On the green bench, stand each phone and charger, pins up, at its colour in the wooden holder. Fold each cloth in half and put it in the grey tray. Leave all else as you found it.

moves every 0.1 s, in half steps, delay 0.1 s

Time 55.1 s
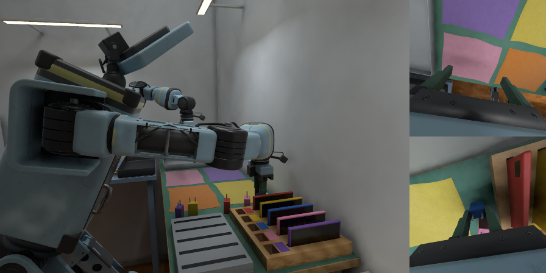C507 R548583447500600500520500402033e511522380 L476549537500600500520500402110e408475568

R500452500
R500440500
R501436498
R498440495
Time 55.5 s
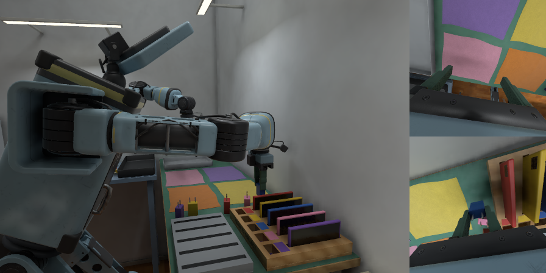C507 R548572447500600500520500402033e512517380 L476549537500600500520500402110e408475568

R495452487
R491468470
R485482454
R480492436
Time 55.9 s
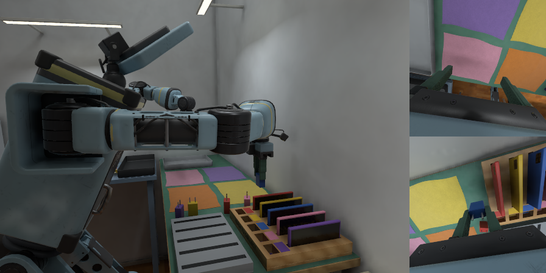C507 R546563443500600500520500402033e512512375 L476549537500600500520500402110e408475568

R475496423
R471500417499498502500
R470500415
R471500413
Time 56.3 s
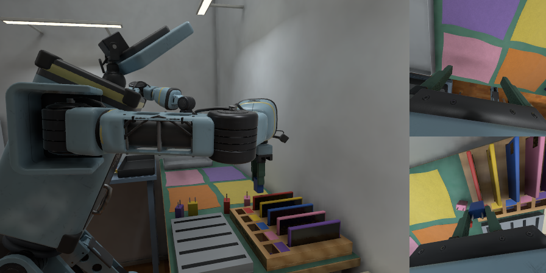C507 R541562429500600500520500402033e512513358 L476549537500600500520500402110e408475568

R471500413e478498412
R473502418500498500500e474494414
R476502426
R479504438
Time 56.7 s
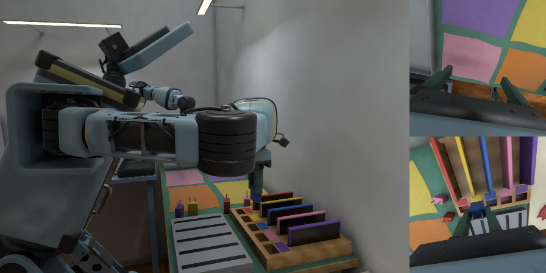C507 R535562411501600500521500402033e508512339 L477549537500600500520500402110e408475568

R483506453499500502500
R490518469
R494528480
R497538488
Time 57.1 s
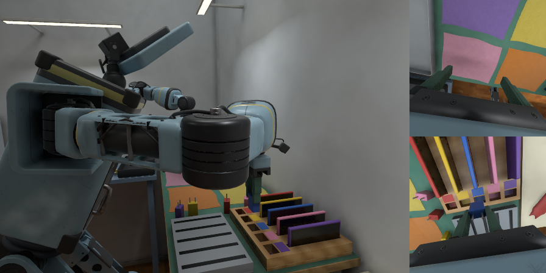C507 R531565400500600500522500402033e503513329 L476549537500600500520500402110e408476568

R500540496
R500536500
R500524500
R500512500
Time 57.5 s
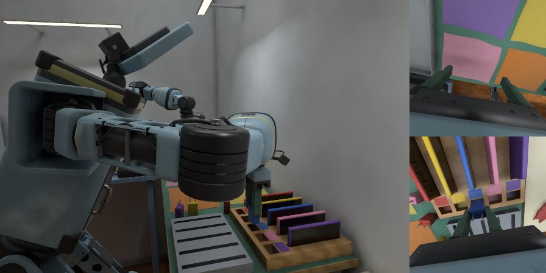C507 R531573399500600500522500402033e502517328 L476549537500600500520500402110e408476568

hold
hold
R500506500
R500514500
R498518499
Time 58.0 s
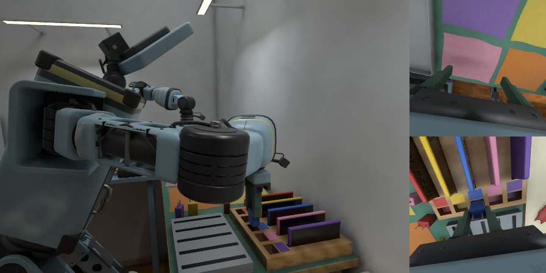C507 R531574399500600500522500402033e502518328 L476549537500600500520500402110e408476568

R500520500501500498500
R500524500
R500526500
R500522500
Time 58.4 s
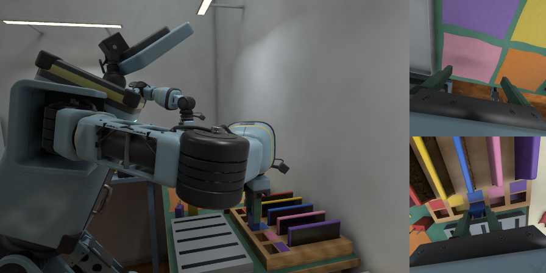C507 R531579399501600500522500402033e501520327 L476549537500600500520500402110e408476568

R500518500
R500512500
hold
hold
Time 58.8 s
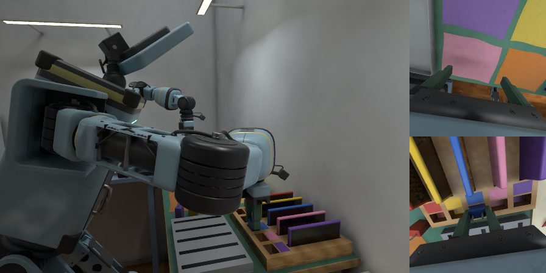C507 R531582399501600500522500402033e501521328 L476549537500600500520500402110e408476568

R500502500500500500510
R500502500500500500504
hold
R500500500500500500496
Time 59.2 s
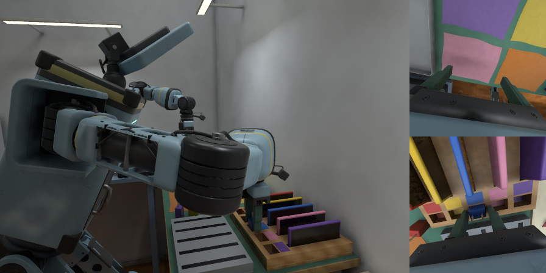C507 R531583399500600500522500402037e501522328 L476549537500600500520500402110e408476568

hold
hold
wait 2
R500490500
R500478500
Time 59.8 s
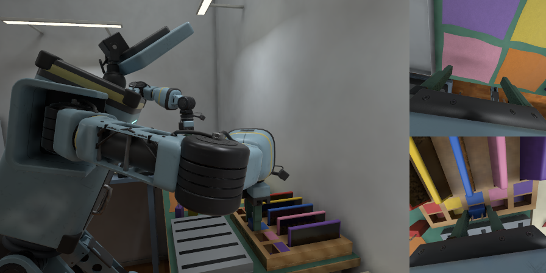C507 R531582399500600500522500402039e501522328 L476549537500600500520500402110e408476568

R500464500
R500454500
R499446502
R499446506
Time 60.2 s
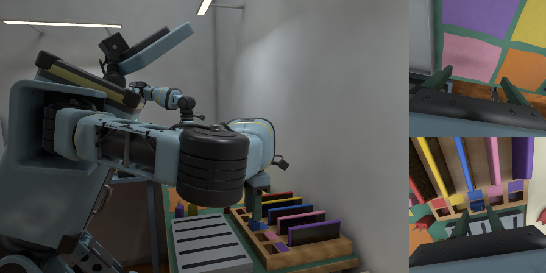C507 R531575399501600500522500402039e502519327 L476549537500600500520500402110e408476568

R501460518500504500500
R503476532499508502500e516484529
R504490550499512502500
R506498566500516500503
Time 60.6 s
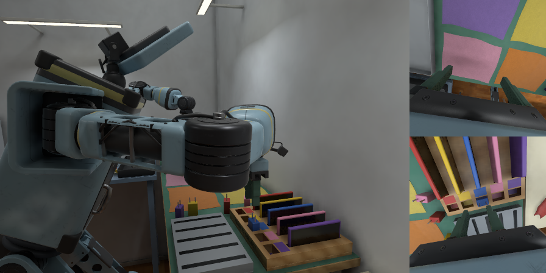C507 R531566403500600500518500402039e504515330 L476549537500600500520500402110e408475568

R505504579500520500500
R508504586500522500503
R508504591502522501500
R506506590502522501500
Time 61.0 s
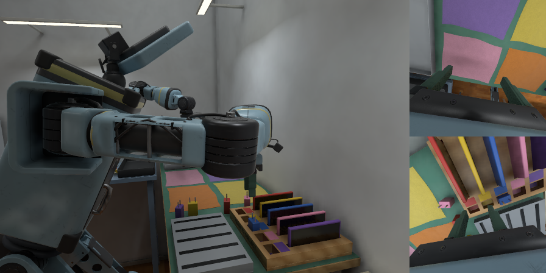C507 R533567421500600499503499400045e509515345 L476549537500600500520500402110e409475568

R505504583501522498500
R504504574501518498503
R505506559500514500500
R505512544500512500500
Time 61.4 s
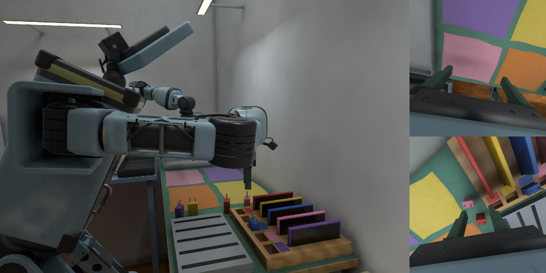C507 R534568436500600500489500401048e512516362 L476549537500600500520500402110e409475568

R503520528500508500500
R502530516
R500540509
R499546502
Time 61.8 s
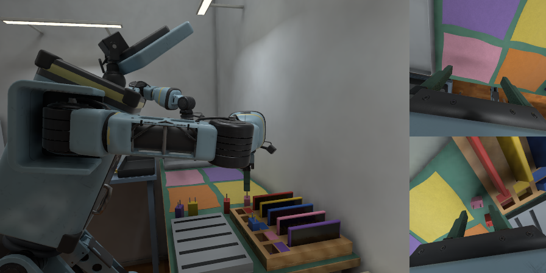C507 R535572443499600499483499401048e512518370 L476549537500600500520500402110e409475568

R500546500
R501540498
R500530500
R500522500
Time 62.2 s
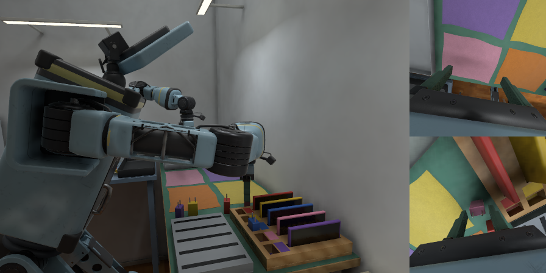C507 R535582443499600500483499401048e511523370 L476549537500600500520500402110e408475568

hold
R500504500
hold
hold
R500500500500500500496
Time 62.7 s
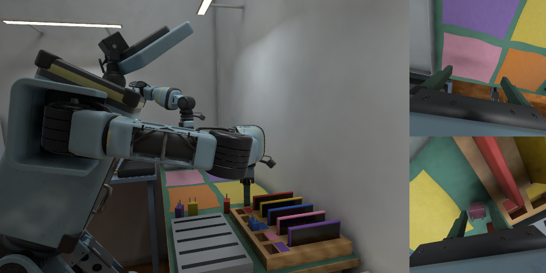C507 R535584443500600500484500401048e511524371 L476549537500600500520500402110e408475568

hold
R500500500500500500496
hold
R500500500500500500496
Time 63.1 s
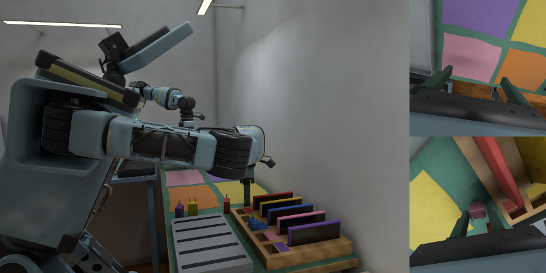C507 R535584443500600500484500401040e511524371 L476549537500600500520500402110e408475568

hold
R500500500500500500496
hold
R500500500500500500496
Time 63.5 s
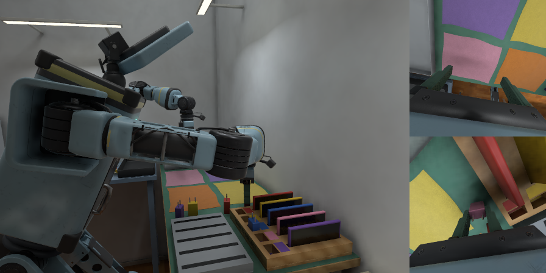C507 R535584443500600500484500401033e511524371 L476549537500600500520500402110e408475568

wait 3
R500490500
R500476500
R500460500
R500446500
R500436500
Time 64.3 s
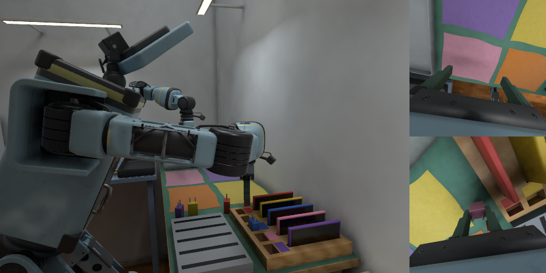C507 R535580443500600500484500401033e512522370 L476549537500600500520500402110e408475568

R501434498
R501440492
R500454480500498500500
R500472461500494500500
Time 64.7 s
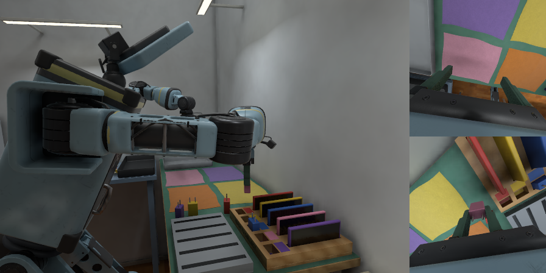C507 R535566443500600500483500401033e513515369 L476549537500600500520500402110e408475568

R499484443500488500500
R498494425500484500500
R499498412500482500500
R498502405499482502500e484496412
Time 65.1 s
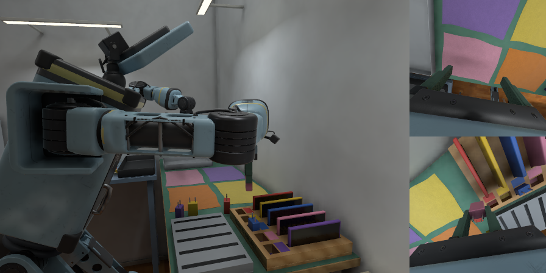C507 R534562434500600500490500401033e512514358 L476549537500600500520500402110e408475568

R500502402499480502500e479494410
R499500403500480500500
R499500403500482500500
R498498410500482500500
